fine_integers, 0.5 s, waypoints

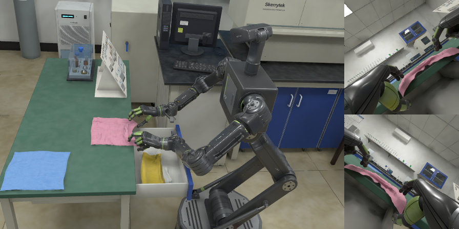R 534 -191 807, 74 16 -65, 64 13 76, 60, tips 15 9 124, 24 84 126, 7 84 125, -10 40 66, -22 39 59. L 537 -2 802, 75 -18 -64, -62 13 -77, 60, tips 15 -9 124, 24 -84 125, 6 -84 125, -10 -41 66, -22 -39 60. Base. Camera 614 1409 1918, -15 -82 -55, -99 11 9
53395,-19063,80713,15531,19109,8742,5954,1483,941,12425,2418,8378,12566,681,8413,12549,-990,4006,6624,-2155,3924,5936,53744,-235,80154,-15317,19096,-9090,5977,1466,-938,12408,2370,-8399,12498,649,-8431,12494,-971,-4075,6577,-2161,-3930,5986,0,0,0

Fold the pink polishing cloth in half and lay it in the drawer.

54478,-19120,80753,15525,19096,8742,5976,1491,917,12423,2413,8366,12566,675,8371,12553,-992,4010,6639,-2133,3924,5938,54748,-185,80105,-15318,19080,-9095,6004,1477,-913,12407,2367,-8419,12498,644,-8386,12498,-971,-4077,6517,-2144,-3932,5997,12,-7,0
